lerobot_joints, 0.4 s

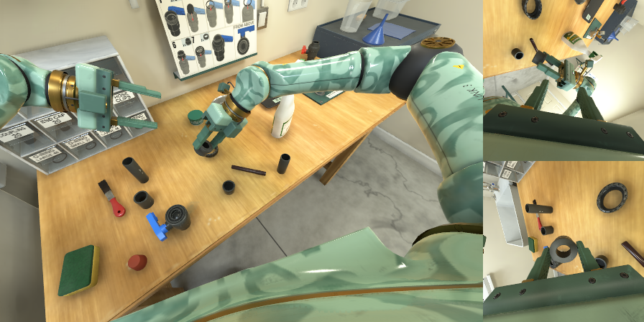R joints 95 37 -102 102 -81 48 19, 468 -22 161, 0 67 -74, 34 -70 -63, 49. L joints 70 43 -54 100 137 -74 89, 487 70 284, -1 -89 -46, 41 -43 81, 56. Torso joints 356. Base. Head -17 54. Camera 129 -21 533, 56 -17 -81, -30 -96 0
{"right_j1.pos": 95.3, "right_j2.pos": 36.8, "right_j3.pos": -101.8, "right_j4.pos": 101.9, "right_j5.pos": -80.8, "right_j6.pos": 48.4, "right_j7.pos": 19.3, "right_grip.pos": 45, "left_j1.pos": 70.0, "left_j2.pos": 43.4, "left_j3.pos": -54.4, "left_j4.pos": 99.7, "left_j5.pos": 137.2, "left_j6.pos": -73.8, "left_j7.pos": 88.6, "left_grip.pos": 51, "t1.pos": 356.3, "forward.pos": 0.0, "left.pos": 0.0, "turn_left.pos": 0.0, "pan.pos": -17.2, "tilt.pos": 54.4}

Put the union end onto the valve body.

{"right_j1.pos": 73.6, "right_j2.pos": 50.5, "right_j3.pos": -78.2, "right_j4.pos": 105.9, "right_j5.pos": -54.4, "right_j6.pos": 45.0, "right_j7.pos": -14.3, "right_grip.pos": 42, "left_j1.pos": 69.9, "left_j2.pos": 41.8, "left_j3.pos": -56.0, "left_j4.pos": 106.5, "left_j5.pos": 133.5, "left_j6.pos": -62.2, "left_j7.pos": 101.6, "left_grip.pos": 51, "t1.pos": 356.3, "forward.pos": 0.0, "left.pos": -0.1, "turn_left.pos": 0.0, "pan.pos": -17.2, "tilt.pos": 54.4}
